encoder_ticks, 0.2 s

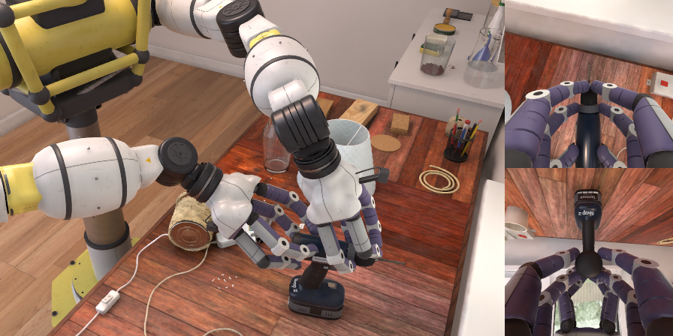R joints 92 32 -100 104 36 -46 -20, 906 -34 200, 75 40 -53, -47 88 0, 38, tips 29 -32 234, 29 32 234, -29 31 234, -29 -31 234. L joints 100 -11 -108 33 -95 80 -19, 1021 25 219, 40 25 -88, 46 -89 -4, 1, tips 29 16 228, 29 -11 226, -29 -33 234, -29 34 234. Torso joints 586. Camera 1280 -681 967, -50 62 -60, 77 64 2
3097,2415,908,3228,2454,1523,1825,38,29,-32,234,29,32,234,-29,31,234,-29,-31,234,3188,1927,817,2419,968,2959,1835,1,29,16,228,29,-11,226,-29,-33,234,-29,34,234,586

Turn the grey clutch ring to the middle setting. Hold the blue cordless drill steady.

3097,2415,908,3229,2455,1523,1824,17,29,-8,224,29,-5,218,-29,-5,219,-29,5,219,3189,1928,817,2420,969,2960,1835,0,29,7,224,29,2,220,-29,5,218,-29,-5,218,586
